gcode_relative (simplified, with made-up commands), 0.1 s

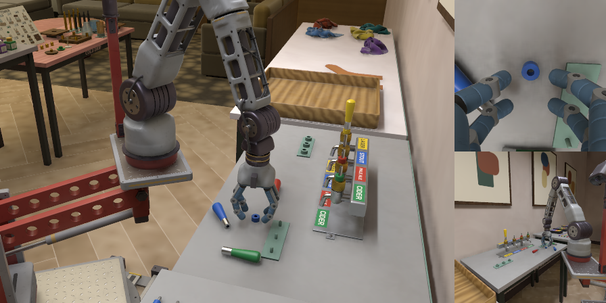R 517 -351 36, 0 0 -100, 86 -51 0, 40, tips 18 -27 146, 18 28 147, -18 28 146, -18 -28 146. Base. Camera 130 -1254 700, 29 85 -45, 95 -31 2

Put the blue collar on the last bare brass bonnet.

G91 G1 X0.8 Y-0.4 Z-6.4 A0.0 B0.0 C0.0 S22.0
M100 (thumb) 0.0 3.6 0.0
M100 (index) 0.0 -3.4 0.0
M100 (middle) 0.0 -4.0 0.0
M100 (ring) 0.0 4.0 0.0
